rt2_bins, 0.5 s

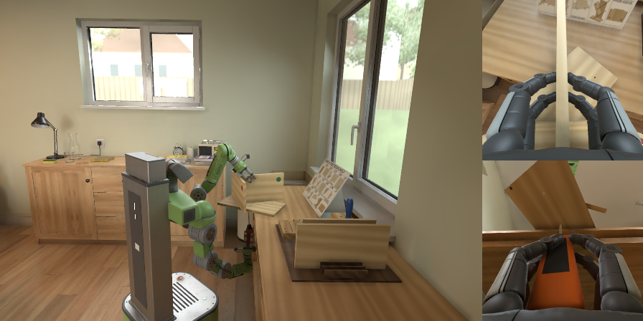R 498 -130 548, 1 -2 100, -71 -71 -1, 6, tips 20 -6 140, 18 17 143, -18 22 144, -18 -29 145. L 506 -139 902, 58 -35 -74, -51 -86 0, 8, tips 18 10 145, 18 -14 145, -18 -13 145, -18 11 146. Base. Camera -709 -1262 1362, 69 69 -20, 71 -70 1

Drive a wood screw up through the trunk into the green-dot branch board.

0 128 128 128 128 128 128 255 128 128 128 128 128 128 128 128 128 128 128 128 137 120 135 128 128 128 255 128 128 128 128 128 128 128 128 127 128 128 128 128 128 128
